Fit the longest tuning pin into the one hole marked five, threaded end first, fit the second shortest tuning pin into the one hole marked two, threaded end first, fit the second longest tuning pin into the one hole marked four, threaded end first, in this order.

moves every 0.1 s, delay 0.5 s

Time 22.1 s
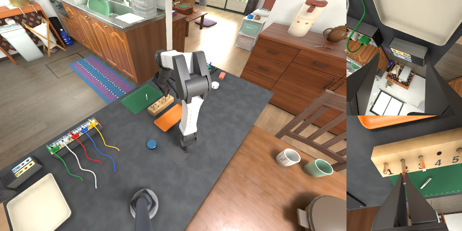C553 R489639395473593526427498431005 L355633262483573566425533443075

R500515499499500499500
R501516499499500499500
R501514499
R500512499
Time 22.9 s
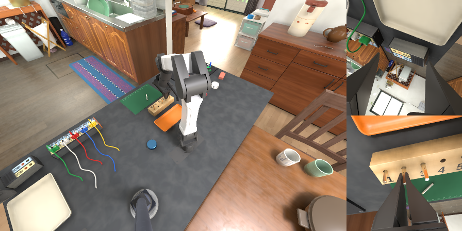C553 R488644395474593525427498431005 L355633262483573566425533443075

hold
hold
R500505500
R499495500500500499500
R498478501501501500500
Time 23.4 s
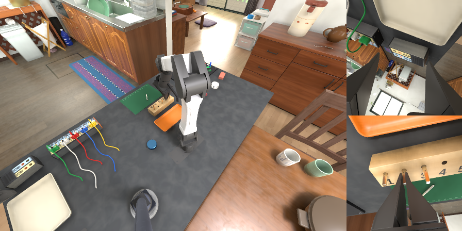C553 R488644395474593525427498431018 L355633262483573566425533443075

R487471507502507501500
R468477518504515503500
R450491526505522504503
R443505528503525504500
R443511527502526505503
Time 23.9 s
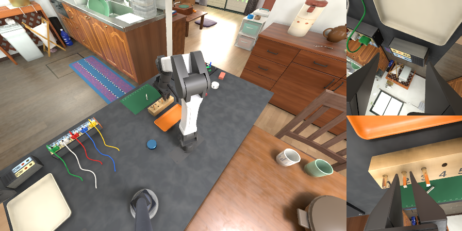C553 R488644394474593524427498431018 L355633262483573566425533443075

R447513527503525506500
R455513524503520505500
R468514518502514504500
R481516510501508502500
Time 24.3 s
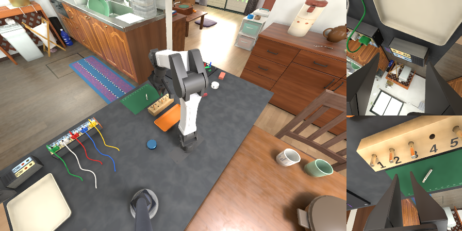C553 R476638400476591533415496448021 L355633262483573566425533444075

R493519502500504500500
R498518499499501499500
R501516497
R501513497
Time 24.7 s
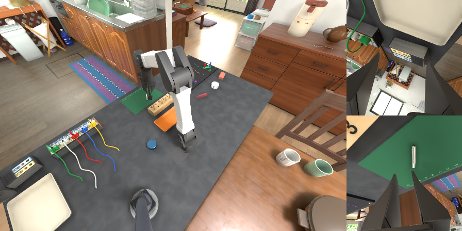C553 R459642408480589541404491473024 L355633262483573566425533443075

R501511497
hold
hold
hold
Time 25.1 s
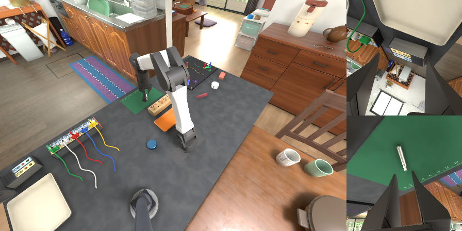C553 R455647411481588543403489479024 L355633262483573566425533444075

R500513498499499498500
R500519497500498497496
R501521497
R501518498499499498496
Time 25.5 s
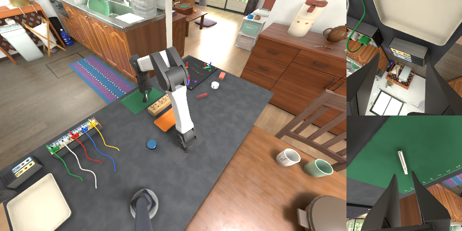C553 R455649410481588543403489479024 L355633262483573566425533443075

R500514499
R499512499500499499481
hold
hold
hold
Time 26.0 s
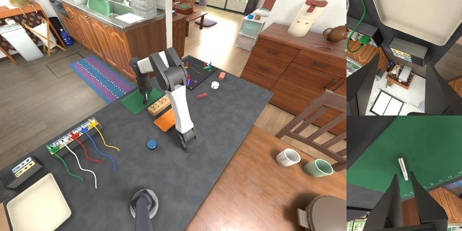C553 R455653410482589543403491478019 L355633262483573566425533443075

R501509495497501499500
R500504497497507500500
R499499497496516501500
R499498499496526501500
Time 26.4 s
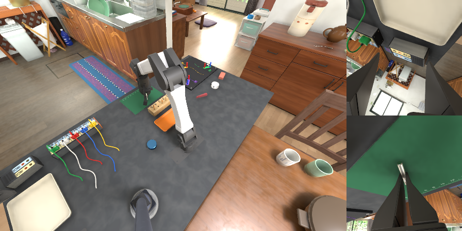C553 R454654411482588544403491478006 L355633262483573566425533443075

R499498501497534501500
R499499503497539501500
R500499503497541501500
R500501503498541501500
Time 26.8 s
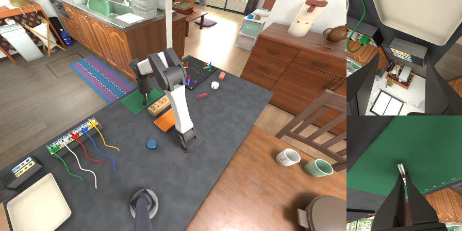C553 R455654410485589544401490487006 L355633262483573566425533443075

R501504502498539501500
R501505501498533501500
R501504501498526500500
R500503501499518500500
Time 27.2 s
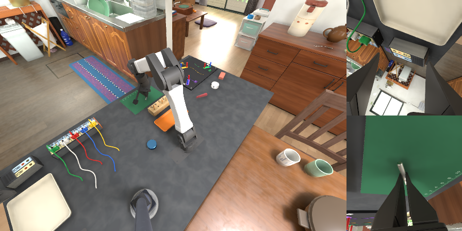C553 R455653411504591542407488535006 L355633262483573566425533443075

R499504501499512499500
R500508499500507499500
R501510499500504499500
R502510498
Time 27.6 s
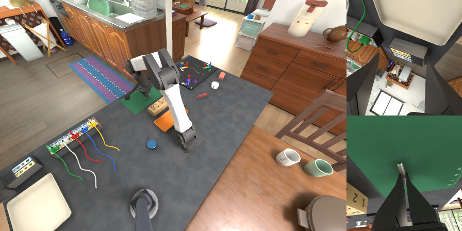C553 R456654411518592535429488569006 L355633262483573566425533443075

R502509498499501498500
hold
hold
R502509498499501498518
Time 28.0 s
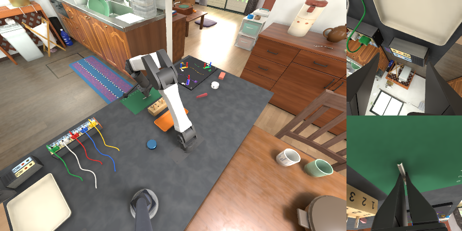C553 R455655411522592531441487579006 L355633262483573566425533443075

hold
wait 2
R506509493496500497500
R508503495492499500500
R509497496487498505500
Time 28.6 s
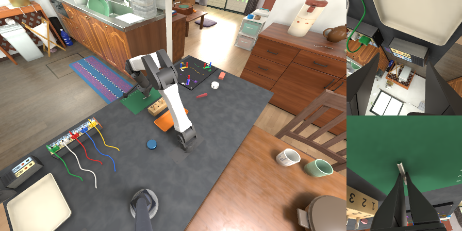C553 R455655412521592532441486580018 L355633262483573566425533443075

R509496499480497512500
R507497503475497518500
R505499505472497524500
R504498505473498528500
R505498504476499530500
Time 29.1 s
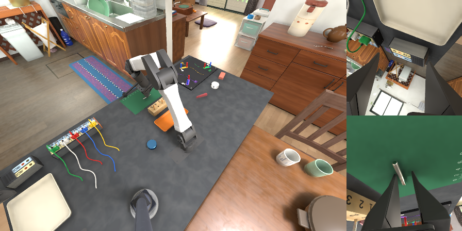C553 R456655412520594529441488580024 L355633262483573566425533443075

R505497504480500530500
R505498504484502526500
R504499504488502521500
R503500503492502515500
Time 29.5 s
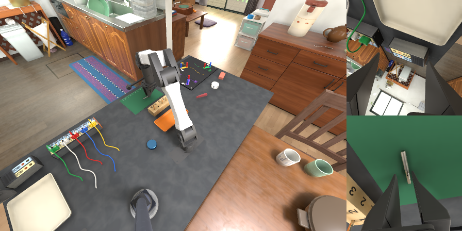C553 R458654412495600498440499580024 L355633262483573566425533444075

R502502502494501511500
R501506501
R500510499
R501509499
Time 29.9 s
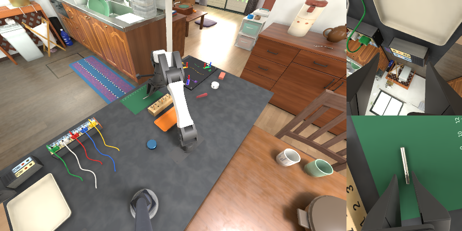C553 R460652413464590476440497580024 L355633262483573566425533443075

hold
hold
R500504499
R499504499498500501497
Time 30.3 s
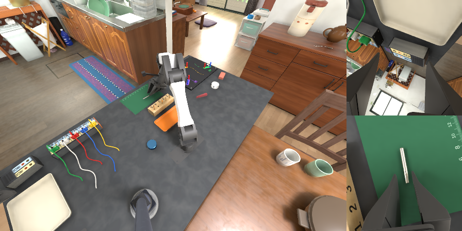C553 R461653414451582470442495581024 L355633262483573566425533443075

R497506500
R494507501498500500497
R495509501498500500500
R496509500498500500496
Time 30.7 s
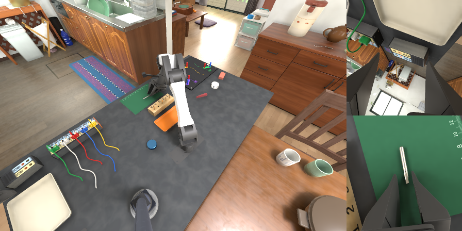C553 R461654414451582470442495581024 L355633262483573566425533443075

R496509499
R496509499499500501485
hold
hold
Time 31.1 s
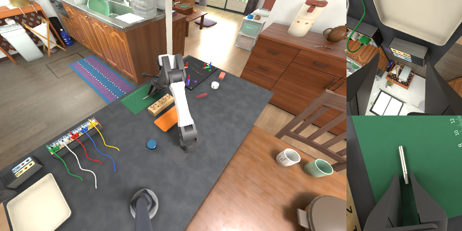C553 R460655413451582469442496581019 L355633262483573566425533443075

hold
R498507498
R499493498500498499500
R500477497504496499500
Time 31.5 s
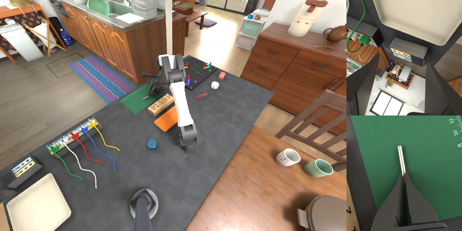C553 R460655414450581469442495581005 L355633262483573566425533443075

R504469494514491502500
R507467489524485505500
R510466483531480507500
R511469481535478507500
R512475479536477506500
R512480478536477504500
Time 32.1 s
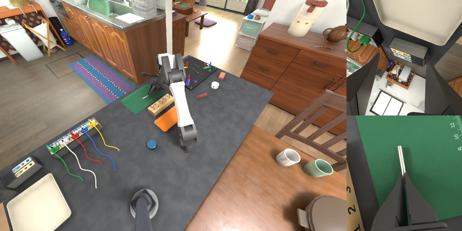C553 R460652413452582469439495579005 L355633262483573566425533443075

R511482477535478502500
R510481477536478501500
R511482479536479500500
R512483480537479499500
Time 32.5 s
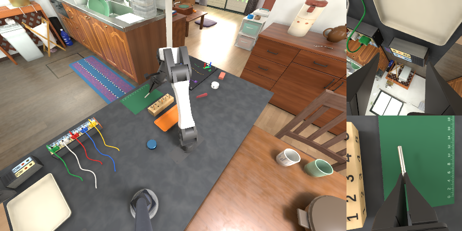C553 R465640406449586493423458548005 L355633262483573566425533443075

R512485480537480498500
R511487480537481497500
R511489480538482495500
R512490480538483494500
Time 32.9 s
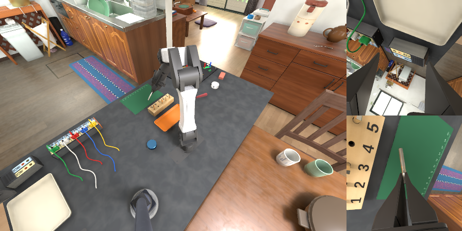C553 R469633398445582516417444502005 L355633262483573566425533443075

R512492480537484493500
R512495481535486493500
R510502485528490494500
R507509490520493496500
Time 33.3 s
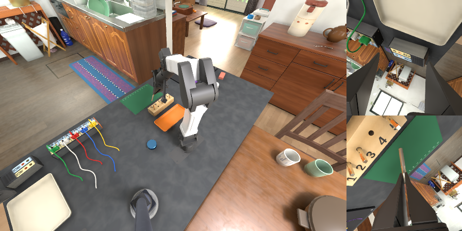C553 R473627390440570538421456456005 L355633262483573566425533443075

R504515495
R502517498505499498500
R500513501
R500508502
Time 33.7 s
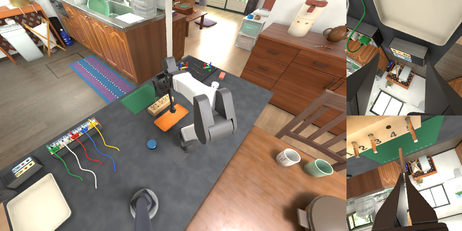C553 R477624383436556552429484431005 L355633262483573566425533443075

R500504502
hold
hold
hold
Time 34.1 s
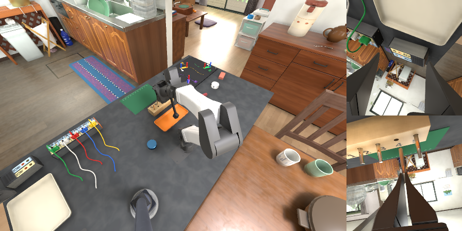C553 R478630381435552556432494427005 L355633262483573566425533443075

R500501501499500497500
R500499501497500495500
R499497502495500494500
R498494503496500494500
R498494504497500494500
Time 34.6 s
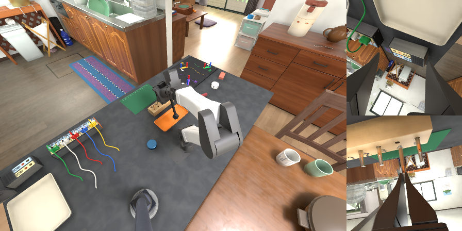C553 R478630381435551556432495427005 L355633262483573566425533443075

R498496503497499494500
R498497503496499494500
R498497502496500494500
R499497502497500495500
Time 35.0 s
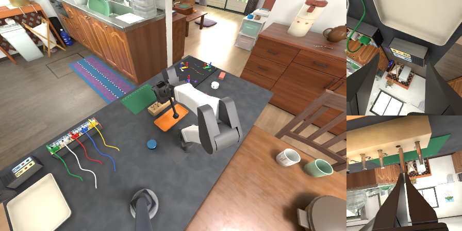C553 R478631381439558554431494428005 L355633262483573566425533443075

R499498501498500496500
R499501502
R499504502
R499503502500499499500
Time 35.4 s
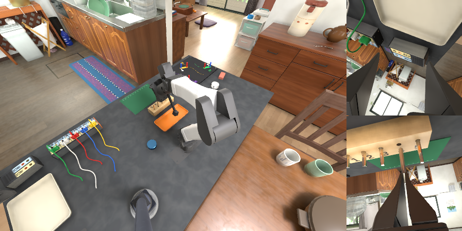C553 R477631382444566550431496428005 L355633262483573566425533443075

hold
hold
hold
R499501501501501501500
